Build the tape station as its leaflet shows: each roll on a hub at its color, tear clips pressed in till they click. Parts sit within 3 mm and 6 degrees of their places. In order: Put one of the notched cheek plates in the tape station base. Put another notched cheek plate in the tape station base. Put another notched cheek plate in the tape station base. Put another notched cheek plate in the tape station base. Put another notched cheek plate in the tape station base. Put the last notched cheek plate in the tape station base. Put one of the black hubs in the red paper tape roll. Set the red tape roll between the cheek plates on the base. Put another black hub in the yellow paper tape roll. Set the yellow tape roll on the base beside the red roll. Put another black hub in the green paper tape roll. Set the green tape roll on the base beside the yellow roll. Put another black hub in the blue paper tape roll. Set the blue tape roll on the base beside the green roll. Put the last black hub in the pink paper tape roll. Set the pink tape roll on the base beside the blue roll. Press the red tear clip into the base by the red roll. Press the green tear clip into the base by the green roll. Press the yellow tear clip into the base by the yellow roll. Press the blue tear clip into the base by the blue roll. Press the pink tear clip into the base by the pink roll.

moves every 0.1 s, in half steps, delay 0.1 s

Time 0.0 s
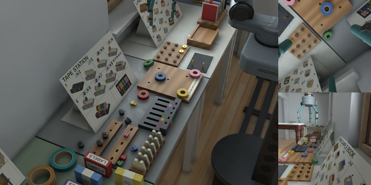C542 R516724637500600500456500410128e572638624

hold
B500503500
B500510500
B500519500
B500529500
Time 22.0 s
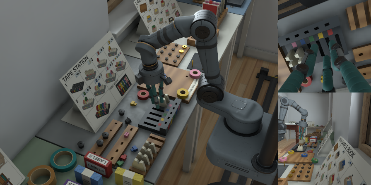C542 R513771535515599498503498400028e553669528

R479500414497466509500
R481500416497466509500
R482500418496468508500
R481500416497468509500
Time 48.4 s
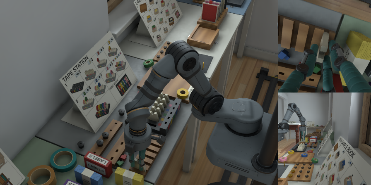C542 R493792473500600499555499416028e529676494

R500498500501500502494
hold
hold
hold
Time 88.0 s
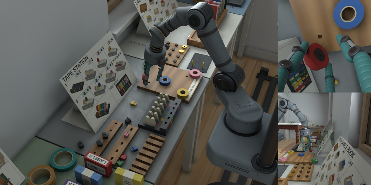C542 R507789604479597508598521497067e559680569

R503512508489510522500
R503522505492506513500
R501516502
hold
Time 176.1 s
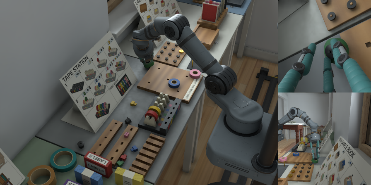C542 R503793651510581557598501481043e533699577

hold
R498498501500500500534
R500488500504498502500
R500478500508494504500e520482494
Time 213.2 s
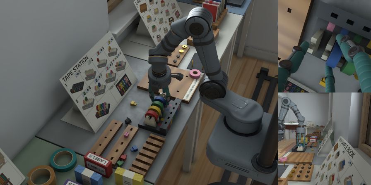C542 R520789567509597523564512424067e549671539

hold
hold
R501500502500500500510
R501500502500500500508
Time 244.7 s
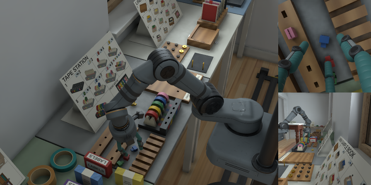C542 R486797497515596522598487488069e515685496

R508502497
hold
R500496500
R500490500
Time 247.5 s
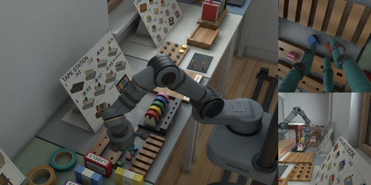C542 R484796491515595528553516417035e513687488

hold
R500500500
hold
R500508500499502498500
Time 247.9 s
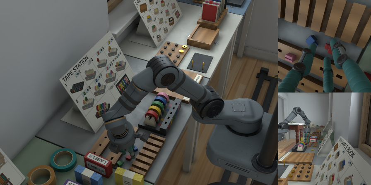C542 R484796491515595527554516417035e513686488

R499514498
R499518498
R499518498
R501514497
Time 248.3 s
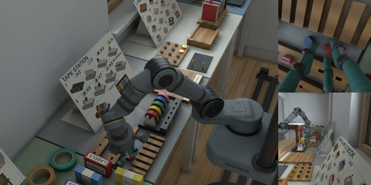C542 R483800491516595527553515416035e511689488

R499512498
hold
hold
R500500500500500500484
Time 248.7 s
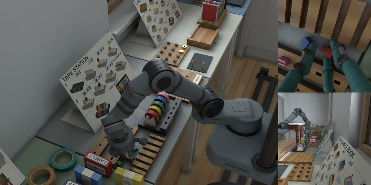C542 R483801491516595527553515416035e511689487

hold
hold
hold
hold
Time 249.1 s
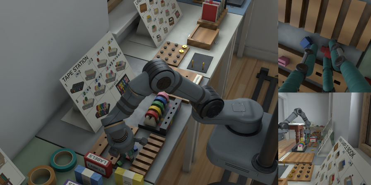C542 R483801491516595527553515417027e510690487

hold
hold
hold
R502476499501500502490
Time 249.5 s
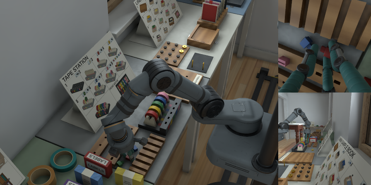C542 R483801491516595527553515417026e510690487

R502448499
R501424502500498500500
R501412512
R509422540502496499500
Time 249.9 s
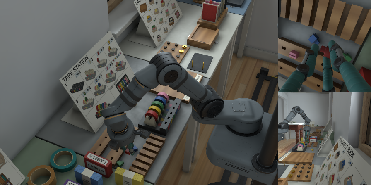C542 R484783493514595527554515417026e518682490

R519444570502492499500
R526472589501488497500
R527492598501488497500
R526500601502488499500
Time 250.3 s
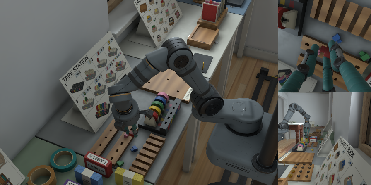C542 R488778510512595528560515422026e527675502

R526500601502488499500
R526500601502488499500
R526500601500486500500
R526500601500486500500
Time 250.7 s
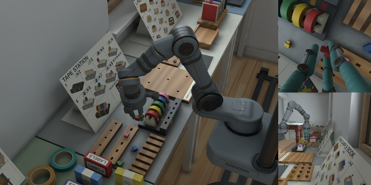C542 R494778532509595529568515428026e534672515

R528498600502488499500
R527498598502488499500
R525500599501488502500
R526500601501488502500
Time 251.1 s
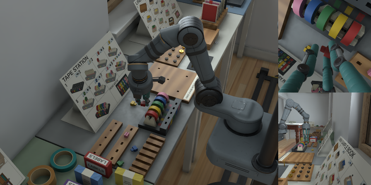C542 R500778555506595530575515435026e541671527

R528498600502488499500
R527500598502488499500
R525500599500488500500
R526500601501488502500
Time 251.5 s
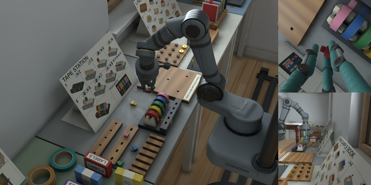C542 R506778580503595530581515444026e546671539

R526498601501486502500
R525498599503486501500
R525500599503488501500
R525506599500488500500
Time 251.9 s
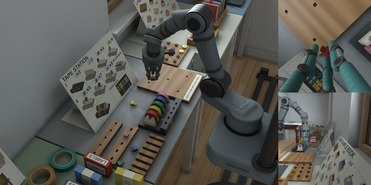C542 R512778602500595531586515452026e550673550

R525516595500488500500
R522542580501490502500
R514564556501492502500
R506564530
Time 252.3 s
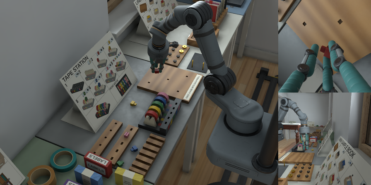C542 R516787617498595530589515458026e550678564

R501552509
R499528498
R499508496
hold
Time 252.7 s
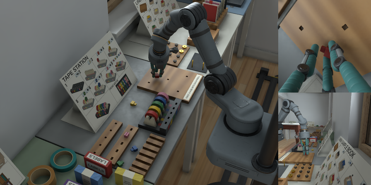C542 R516794619498595531590515458026e547681568

hold
R500506500506500498500
R497512499509500499500
R496512498
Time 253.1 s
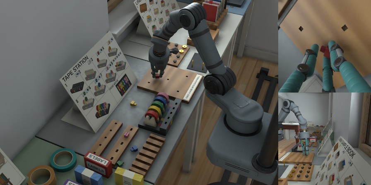C542 R516795619498594534590516459026e546681567

R499510498503500501500
hold
hold
hold
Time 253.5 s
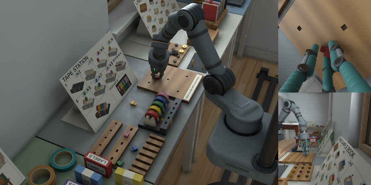C542 R516797618498594535590517459026e545682567

R499500503500500500510
R499498503500500500509
R499498503
R500496500
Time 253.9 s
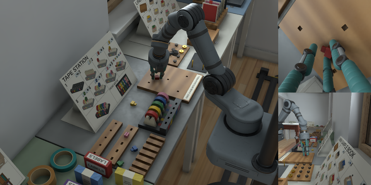C542 R516796619498594535590517459035e545682567

R500484500
R500470500
R500454500
R500444500
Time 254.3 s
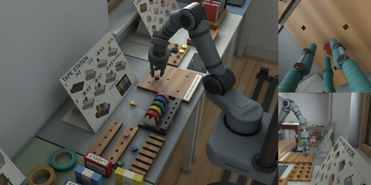C542 R516790619498594535590517459035e548679564

R500448500
R500462500
R499480503
hold
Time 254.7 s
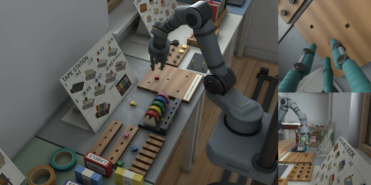C542 R516781619498594535590517459035e552676561

hold
hold
hold
B500494500
B500484500
